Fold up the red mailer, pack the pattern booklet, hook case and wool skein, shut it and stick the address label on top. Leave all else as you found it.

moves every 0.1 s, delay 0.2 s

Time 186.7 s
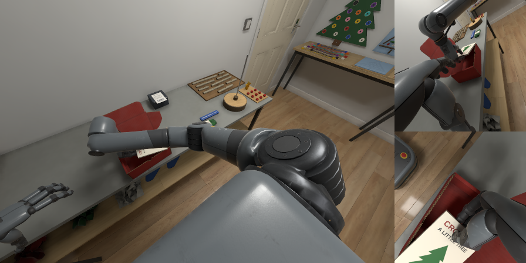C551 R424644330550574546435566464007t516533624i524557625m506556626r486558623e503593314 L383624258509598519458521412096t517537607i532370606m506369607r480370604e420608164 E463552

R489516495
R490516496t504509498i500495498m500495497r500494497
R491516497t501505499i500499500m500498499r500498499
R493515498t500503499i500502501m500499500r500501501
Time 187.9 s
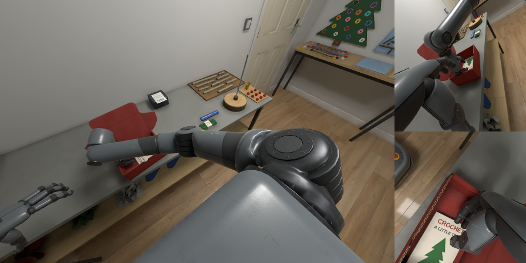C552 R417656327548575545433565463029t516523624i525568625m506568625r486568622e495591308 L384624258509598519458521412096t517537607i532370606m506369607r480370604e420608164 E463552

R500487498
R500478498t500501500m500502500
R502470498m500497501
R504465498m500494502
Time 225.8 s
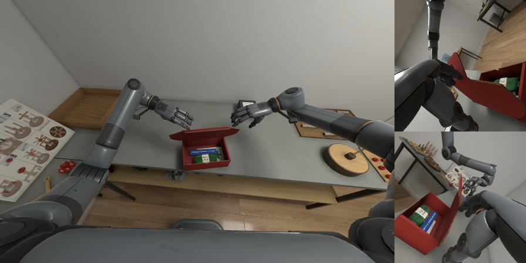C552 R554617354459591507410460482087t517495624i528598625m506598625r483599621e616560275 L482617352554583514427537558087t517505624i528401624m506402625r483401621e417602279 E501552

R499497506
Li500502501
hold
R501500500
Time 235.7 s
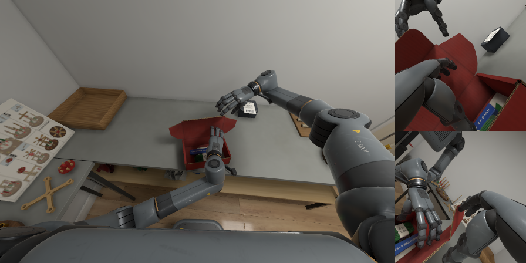C552 R536608361445583491433450446087t517495624i528598625m506598625r483599621e588565298 L524646340493584553477550417096t517530611i531375610m506374612r480372606e442622252 E501552

R502514493509489497500 Lr500499500
R502517497508493498500i500499501 Lt501507495r500498500
R500516500506498500500 Lt500507494
R500512501504502501500 Lr500499500
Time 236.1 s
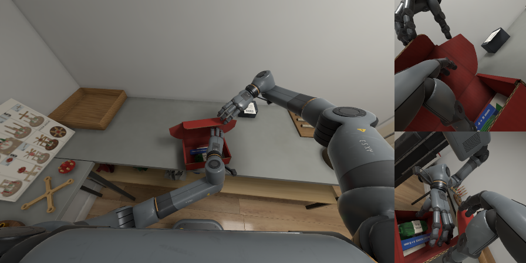C551 R537613357449586494443461427088t517495624i529600624m506598625r483599621e590563298 L524646340493584554477551417096t517530611i531375610m506374612r480373607e442622252 E501552

R500506501502503501500i500497501 L500500500t500507494
R499502501 Lr500501500
Ri500496500 Lt500507494
Lt500507494r500501501
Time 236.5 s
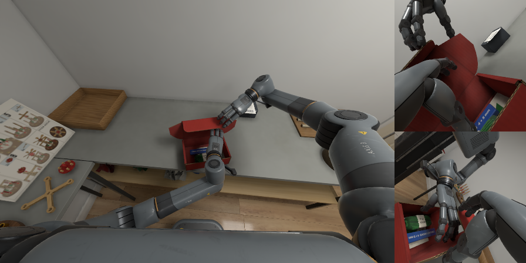C551 R537617357448585499443464426088t517495624i528600625m506598625r483599621e591565297 L524646341493584554477551417096t517531610i531375610m506374612r480372607e442622252 E501552

Ri500496500 Lr500501501
hold
R500500501i500496501 Lt499507495
R499499504500500500500 Lr500501500
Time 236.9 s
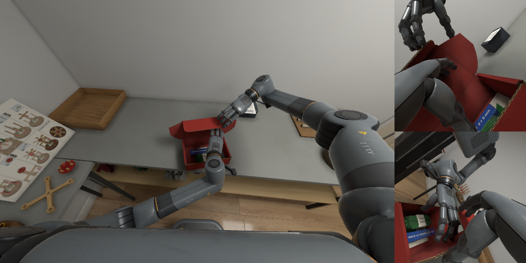C552 R537617357448585499443464426088t517495624i528599624m506598625r483599621e591565297 L524646341493584553477551417096t517532609i531375610m506374612r480373608e442622252 E501552

R498499507i500495501 Lt499506495
R496500511498497499500
R494500513496495499500 Lt500501499i500502502m500503502r500503502
R494499510496496499500 L499498499498499500500t500497504i500504503m500504503r500503503
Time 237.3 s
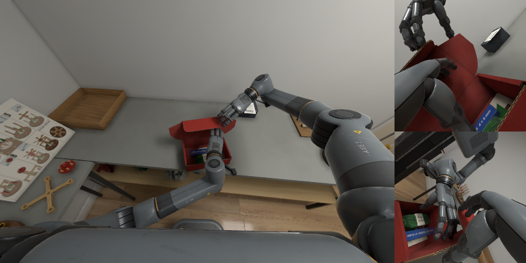C551 R536617359447585497444463426088t517495624i528599624m506598625r483599621e589565298 L524646341493584553477550417096t517535608i531375610m506374612r480374608e442622252 E501552

R495499506498497499500 L499496498496499500500t500495506i499505504m500505504r500504504
R498499502i500496501 L500494496494499500500t500490508i499505504m500504504r500504503e503500502
L501493495493498500500t500493505i499504504m500505504r501505504e503499505
L500491494492498500500i499505504m500505504r501505504e503499505
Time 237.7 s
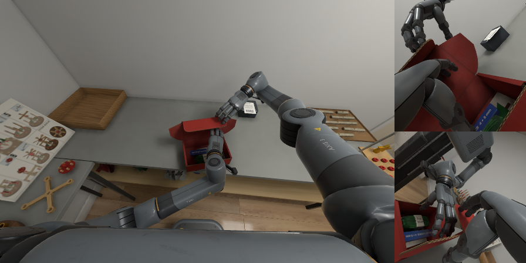C552 R535617361449585489449459424087t517495624i528598625m506598625r483599621e571569304 L524645340492587550478547414096t517531613i531379614m506378615r480378612e443622252 E501552

L497492490492498500500t500498501r500504503e499499504
L490494477494499501500t500499500m500502501e488500497
L483496465495500501500t500496501i500504502m500504502r500504502e479503484
R499501501 L476497458496502500500t500497500i499505502m500505502r500505503e472503474
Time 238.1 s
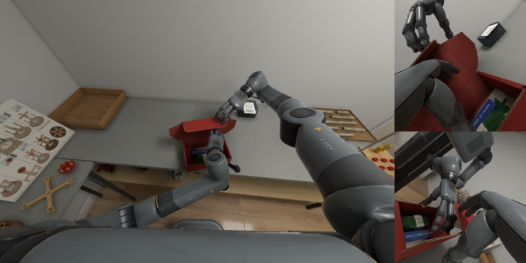C552 R535617361449585489449460424087t517495624i528599625m506598625r483599621e571569304 L522642335491592539481537409096t517524617i530384618m506384620r481384616e443622253 E501552

R499502501501502500500 L471497459496505500500t500495502i499507504m500505503r501505503e463499471
R499505500504504500500i500496502 L457494471494515500500t500492504m500505503r501505503e440488476
R498508500506506500500 L445491485493525499500i499505503m500504503r501505502e417471484
R497506501505505501500 L441488493493530498500t500491504i499506502m500505501r501505502e412455487
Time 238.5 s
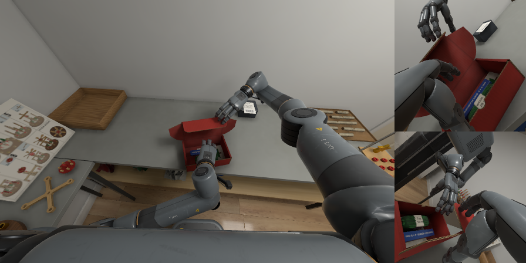C551 R534617361448585491448460425087t517495624i528598625m506598625r483599621e572569304 L511640318494594534474531409096t517520618i529390622m506389622r482389619e430623244 E501552

R497503501504503500500 L442487496493530498500t500495502i499505502m500506501r500505501e424447482
R497502501i500496500 L454489497495524498500t500492502i499505501r500505500e446451485
L467492497496517498500t500499501i500503500m500506501r500505500e459452496
L474494498497515499500m500505500r500505500e461441511
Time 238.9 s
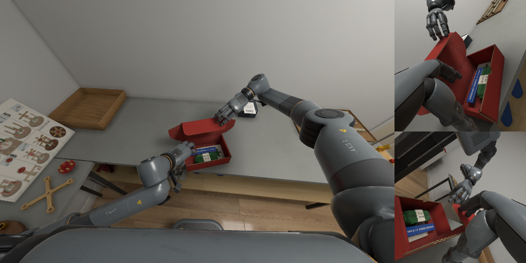C552 R534619361448585499444465425087t517495624i528598626m506599625r483599621e584567300 L487635314509597524438524426096t517511622i529398625m506395624r482395621e396605236 E501552

R501501502i500498500 L475494500497515499500t500497501i500501500e462421525
Ri500498500 L477495502497512499500t500493502m500499500e474425526
L480496504497510499500t500497501m500501500e487443518
L485496504498509499500t500496501i500502500e494458512
